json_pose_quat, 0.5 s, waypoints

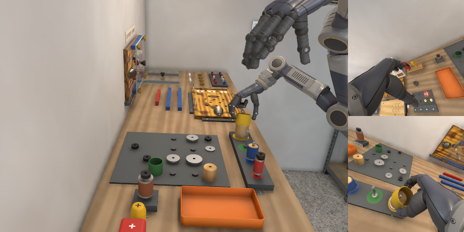R 274 -394 107, 14 27 -95, 93 -37 3, 66, tips 15 7 125, 24 88 125, 6 88 125, -10 40 66, -21 39 60. L 506 105 459, 0 0 -100, -100 0 0, 96, tips 15 12 123, 21 -106 124, 4 -106 125, -13 -107 122, -28 -104 102. Base. Camera 821 569 574, -24 -88 -41, -97 24 4
{"right": {"position": [0.274, -0.394, 0.107], "rotation": [0.074, -0.816, -0.557, -0.134], "gripper": 0.066, "thumb": [0.015, 0.007, 0.125], "index": [0.024, 0.088, 0.125], "middle": [0.006, 0.088, 0.125], "ring": [-0.010, 0.040, 0.066], "little": [-0.021, 0.039, 0.060]}, "left": {"position": [0.506, 0.105, 0.459], "rotation": [0.000, -0.707, 0.707, 0.002], "gripper": 0.096, "thumb": [0.015, 0.012, 0.123], "index": [0.021, -0.106, 0.124], "middle": [0.004, -0.106, 0.125], "ring": [-0.013, -0.107, 0.122], "little": [-0.028, -0.104, 0.102]}, "base": [0.000, 0.000, 0.000]}

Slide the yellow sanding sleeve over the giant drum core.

{"right": {"position": [0.274, -0.395, 0.109], "gripper": 0.053, "thumb": [0.015, 0.013, 0.125], "index": [0.024, 0.079, 0.125], "middle": [0.006, 0.080, 0.125], "ring": [-0.009, 0.040, 0.066], "little": [-0.020, 0.039, 0.059]}, "left": {"position": [0.506, 0.106, 0.459]}, "base": [0.000, 0.000, 0.001]}
